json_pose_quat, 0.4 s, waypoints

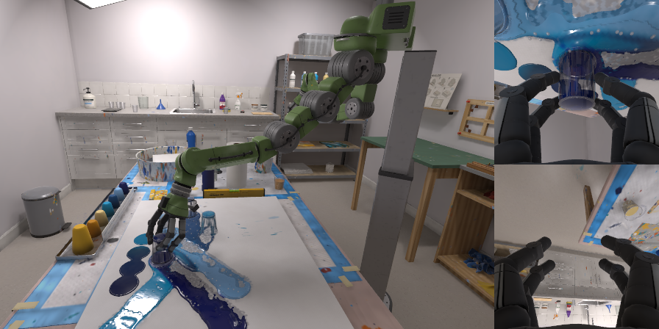R 526 -500 332, 35 -24 -90, 55 83 -1, 65, tips 18 -41 146, 18 40 147, -18 40 147, -18 -40 147. L 429 762 93, 7 48 -87, -98 19 2, 43, tips 19 30 146, 18 -29 146, -18 -21 146, -18 22 146. Base. Camera -120 1214 559, 48 -82 -31, -86 -52 3
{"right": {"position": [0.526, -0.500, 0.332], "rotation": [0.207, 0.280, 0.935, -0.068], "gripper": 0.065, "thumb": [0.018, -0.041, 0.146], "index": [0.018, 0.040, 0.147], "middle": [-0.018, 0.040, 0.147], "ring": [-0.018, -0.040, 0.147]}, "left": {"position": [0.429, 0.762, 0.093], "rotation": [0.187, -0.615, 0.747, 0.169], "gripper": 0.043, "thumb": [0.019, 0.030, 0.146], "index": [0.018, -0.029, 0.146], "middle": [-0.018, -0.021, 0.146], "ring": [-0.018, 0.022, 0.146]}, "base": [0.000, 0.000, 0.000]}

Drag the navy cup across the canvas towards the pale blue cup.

{"right": {"position": [0.534, -0.476, 0.334], "rotation": [0.173, 0.141, 0.964, -0.142], "gripper": 0.078, "thumb": [0.018, -0.047, 0.146], "index": [0.018, 0.047, 0.147], "middle": [-0.018, 0.047, 0.147], "ring": [-0.018, -0.047, 0.147]}, "left": {"position": [0.428, 0.762, 0.099], "rotation": [0.187, -0.615, 0.747, 0.170], "gripper": 0.049, "thumb": [0.019, 0.032, 0.146], "index": [0.018, -0.032, 0.146], "middle": [-0.018, -0.024, 0.146], "ring": [-0.018, 0.025, 0.146]}}
